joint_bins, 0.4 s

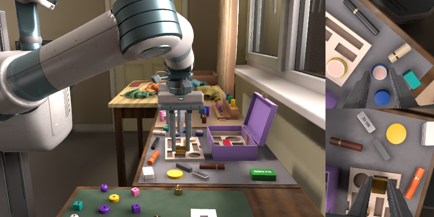R joints 114 28 -109 117 106 -74 -7, 509 -92 774, 0 0 -100, -100 1 0, 30. L joints 124 29 -125 121 109 -62 123, 501 133 763, 0 0 -100, -71 71 0, 40. Torso joints 453. Base. Camera 466 -917 1091, -1 97 -23, 100 1 -2

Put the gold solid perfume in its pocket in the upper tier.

128 128 128 129 127 128 129 48 129 128 128 128 129 128 128 80 127 128 128 128
